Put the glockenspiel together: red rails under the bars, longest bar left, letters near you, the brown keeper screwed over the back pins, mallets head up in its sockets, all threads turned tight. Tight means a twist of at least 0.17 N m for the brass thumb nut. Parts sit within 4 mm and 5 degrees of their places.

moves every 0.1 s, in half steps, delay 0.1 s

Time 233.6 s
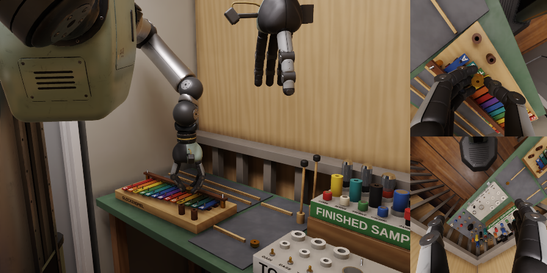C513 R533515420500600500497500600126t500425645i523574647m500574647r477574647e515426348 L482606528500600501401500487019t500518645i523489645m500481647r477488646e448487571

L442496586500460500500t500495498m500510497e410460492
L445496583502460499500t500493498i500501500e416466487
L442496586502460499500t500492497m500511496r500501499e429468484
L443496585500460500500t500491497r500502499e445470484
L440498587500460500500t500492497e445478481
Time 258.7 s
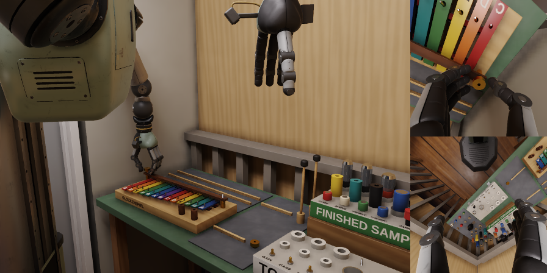C513 R533515420500600500497500600126t500425645i523574647m500574647r477574647e515426348 L440611591499600500403499524033t500526645i523477647m500476647r477477646e424468567

L499496498500402500500
L497496497500400500500e474512494
L499496498500404500500
L497498500500402500500
L497498500500402500500
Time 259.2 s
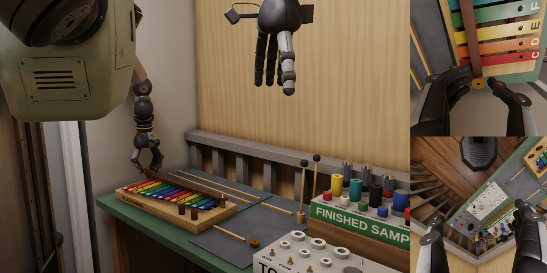C513 R533515420500600500497500600126t500425645i523574647m500574647r477574647e515426348 L440610591499600500422500437032t500526645i523476646m500476646r477476646e417471566

L500498500500402500500
L499498498499402498500e475518492
L499496498499408498500
L499496498500444500500
L499498498
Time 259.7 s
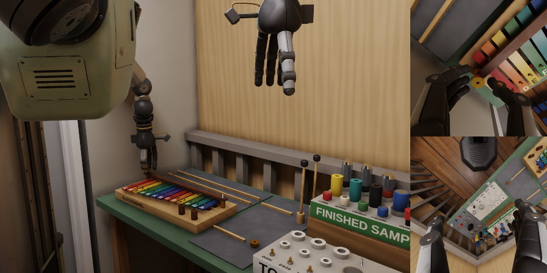C513 R533515420500600500497500600126t500425645i523574647m500574647r477574647e515426348 L440610591499600500499500400032t500526645i523476646m500476646r477476646e411474564

L499498498500498500500
hold
Lt500499500i500501500m500502500r500501500
Lt500495500i500505500m500505500r500505500
L497498497t500492500m500508500
Lt500496500i500505500m500505500r500505500
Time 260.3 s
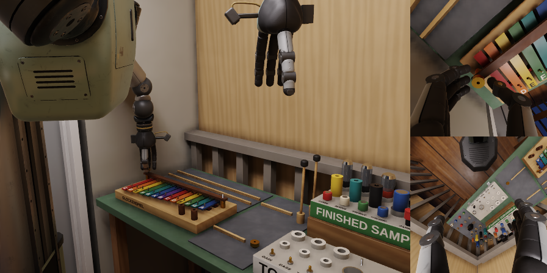C513 R533515420500600500497500600126t500425645i523574647m500574647r477574647e515426348 L440610591499600500502500400030t500525645i523478646m500477647r477477646e411475564

Lt500496500i500505500m500505500r500505500
Lt500496500i500505500m500499500r500505500
Lt500498500i500501500m500501500r500501500
Lt500493497i500503499m500506498r500503499
Lt500485493i500506497m500511496r500506497
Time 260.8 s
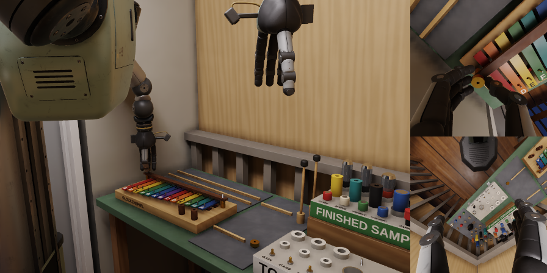C513 R533515420500600500497500600126t500425645i523574647m500574647r477574647e515426348 L440610591499600500501500400021t500519645i523484646m500480647r477484646e411475564

Lt500480491i500509496m500514495r500509496
L499498498500506500500t500482492
L499498498502544499500t500481492i500506499m500516495r500506499
L498498501502586499500t500483492
L498498501500604500500t500483493i500502500m500518495r500502500
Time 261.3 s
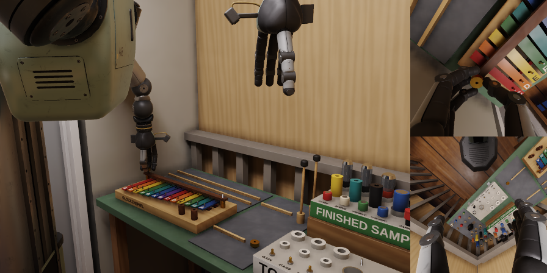C513 R533515420500600500497500600126t500425645i523574647m500574647r477574647e515426348 L440611591499600500480500402017t500515643i523494643m500480647r477494643e412474564

L500498500500610500500t500486494i500499500m500517495r500499500e525486508
L503500500502608499500t500488495m500514496r500498501
L502500499502608499500t500490496i500497501m500513496r500497501
L503498497502610499500t500491496i500497501m500514495r500497501
L503500497500608500500t500492497m500514496
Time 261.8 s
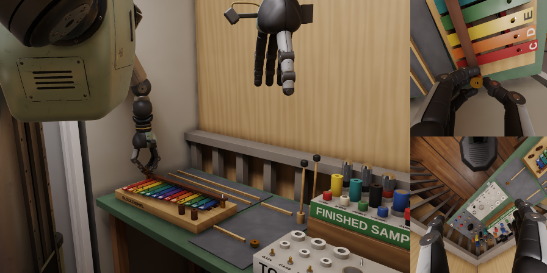C513 R533515420500600500497500600126t500425645i523574647m500574647r477574647e515426348 L439610591499600501406499465018t500515644i523493643m500480647r477493644e419470566

L505500496500610500500i500498501m500513496
L503500495500610500500t500490496
L502500493499608498500t500489496e517500504
L502500493499608498500
L504500492500610497500
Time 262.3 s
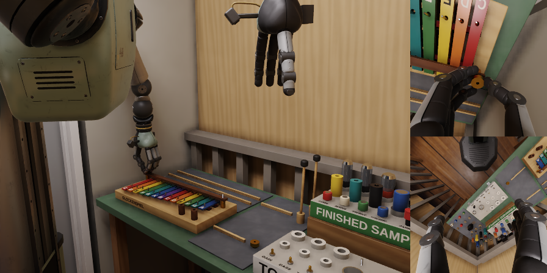C513 R533515420500600500497500600126t500425645i523574647m500574647r477574647e515426348 L440610592499600500421499561018t500517644i523491644m500481647r477491644e425468567

L502502490502608499500
L501502489500610500500
L501500489499602498500
L501502489499564498500
Lm500510497
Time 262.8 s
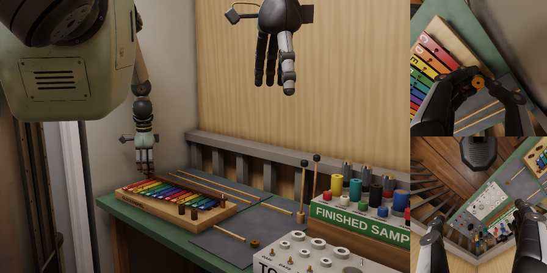C513 R533515420500600500497500600126t500425645i523574647m500574647r477574647e515426348 L440610593499600501507499600018t500518645i523491644m500482647r477491644e430466568

hold
hold
Lt500491497m500507498
L501502489t500497499m500502499
L502502487497502500500t500501500m500499500
L504502489497494500500i500499500r500499500
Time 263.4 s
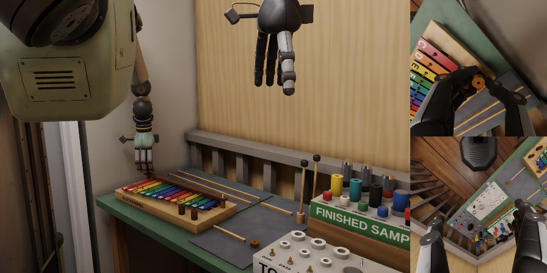C513 R533515420500600500497500600126t500425645i523574647m500574647r477574647e515426348 L440610592499600501508499600019t500519645i523491644m500482647r477491644e430466568

L504502492498456501500i500498500m500498500r500498500
L502500493498416501500t500499499i500498500m500498500r500498500e486510499
L500500494498396501500t500501499i500496500m500496500r500496500
L496500495498390501500t500504499i500490501m500494500r500490501
L495500494498390501500t500504500i500489502m500496500r500489502
